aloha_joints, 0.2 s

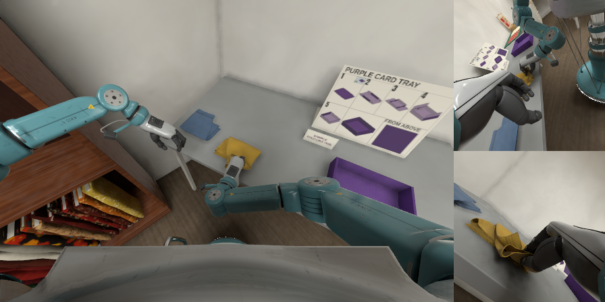R joints 46 4 -101 81 -27 -112 114, 452 -54 39, 57 -30 -77, 68 -36 64, 0, tips 14 34 124, 20 49 125, 5 48 126. L joints 70 53 -75 94 -73 64 120, 452 202 153, 0 0 -100, 3 100 0, 35, tips 15 -22 125, 21 -72 126, 4 -72 125. Torso joints 356. Base. Head 0 55. Camera 124 0 601, 57 0 -82, 0 -100 0
[1.228, 0.923, -1.315, 1.647, -1.281, 1.124, 2.090, 0.36, 0.015, -0.022, 0.125, 0.021, -0.072, 0.126, 0.004, -0.072, 0.125, 0.797, 0.064, -1.759, 1.414, -0.471, -1.950, 1.998, 0.00, 0.014, 0.034, 0.124, 0.020, 0.049, 0.125, 0.005, 0.048, 0.126, 0.356, 0.000, 0.000, 0.000, 0.000, 0.961]

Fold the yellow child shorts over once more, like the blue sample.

[1.228, 0.923, -1.316, 1.647, -1.281, 1.124, 2.090, 0.36, 0.015, -0.022, 0.125, 0.021, -0.072, 0.126, 0.004, -0.072, 0.125, 0.783, 0.076, -1.721, 1.441, -0.468, -1.935, 1.970, 0.00, 0.018, 0.059, 0.115, 0.019, 0.033, 0.118, 0.005, 0.038, 0.121, 0.356, 0.000, 0.000, 0.000, -0.001, 0.961]
